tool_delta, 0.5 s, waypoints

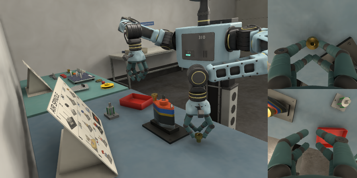R -3 232 922, 0 100 0, -79 0 61, 15, tips 19 -16 131, 19 16 131, -19 16 131, -19 -16 131. L 201 394 637, 1 100 0, -98 1 19, 22, tips 18 19 131, 19 -19 131, -19 -6 127, -19 7 126. Base. Camera 1297, -3 30 95, 99 11 0

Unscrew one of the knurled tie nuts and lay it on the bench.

R500500500500500500501t500501500i500500500m500500500r500500500 L500501513500500500508t500505500i500495500m500496500r500504500 B500500500
